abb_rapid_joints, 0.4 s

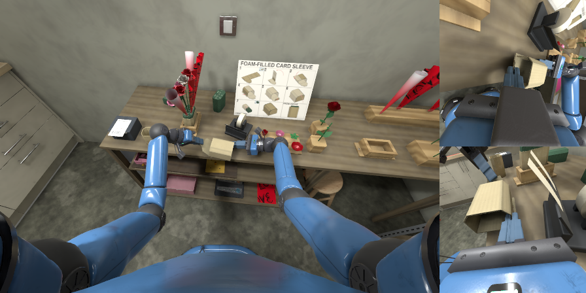R joints 7 28 51 74 -81 81, 632 -73 33, 23 93 -30, 97 -24 0, 2. L joints 3 19 87 41 -85 -1, 621 96 70, 32 -64 -70, -17 -76 62, 2. Torso joints 638. Base. Head 0 54. Camera 103 0 754, 58 0 -81, 0 -100 0
T_ROB_R: MoveAbsJ [7.3,27.6,51.2,74.1,-80.7,80.8], vmax, fine, tool0;
T_ROB_R: g_MoveTo 1.8;
T_ROB_L: MoveAbsJ [2.9,19.3,87.1,41.2,-85.3,-1.2], vmax, fine, tool0;
T_ROB_L: g_MoveTo 1.8;
Set_torso [637.8];
Set_base [0.0,0.0,0.0];
Set_head [0.0,54.4];

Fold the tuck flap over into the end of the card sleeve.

T_ROB_R: MoveAbsJ [6.6,27.6,51.8,71.2,-79.9,82.2], vmax, fine, tool0;
T_ROB_R: g_MoveTo 0.0;
T_ROB_L: MoveAbsJ [-2.7,17.5,90.9,24.1,-83.1,-2.3], vmax, fine, tool0;
T_ROB_L: g_MoveTo 0.0;
Set_base [-0.1,-0.1,0.0];
Set_head [-0.1,54.3];
